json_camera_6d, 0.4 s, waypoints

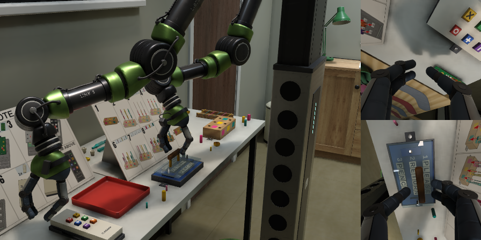R -18 97 1356, -2 95 31, -88 -16 44, 37, tips 0 -28 146, 12 27 147, -12 27 146. L -331 220 954, -22 97 4, 97 22 1, 18, tips 0 18 146, 12 -17 147, -12 -16 146. Base. Camera 604, 1 -95 -31
{"right": {"position": [-0.018, 0.097, 1.356], "rotation": [-0.469, 0.260, -0.844, -0.883, -0.163, 0.440], "gripper": 0.037, "thumb": [0.000, -0.028, 0.146], "index": [0.012, 0.027, 0.147], "middle": [-0.012, 0.027, 0.146]}, "left": {"position": [-0.331, 0.220, 0.954], "rotation": [0.002, -0.039, 0.999, 0.974, 0.224, 0.007], "gripper": 0.018, "thumb": [0.000, 0.018, 0.146], "index": [0.012, -0.017, 0.147], "middle": [-0.012, -0.016, 0.146]}, "base": [0.000, 0.000, 0.000]}

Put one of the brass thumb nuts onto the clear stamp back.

{"right": {"position": [0.022, 0.041, 1.490], "rotation": [-0.103, 0.190, -0.976, -0.967, -0.248, 0.053], "gripper": 0.037, "thumb": [0.000, -0.028, 0.146], "index": [0.012, 0.027, 0.147], "middle": [-0.012, 0.026, 0.146]}, "left": {"position": [-0.331, 0.219, 0.955], "rotation": [0.002, -0.039, 0.999, 0.974, 0.224, 0.007], "gripper": 0.018, "thumb": [0.000, 0.018, 0.145], "index": [0.012, -0.018, 0.147], "middle": [-0.012, -0.016, 0.146]}, "base": [0.000, 0.000, 0.000]}
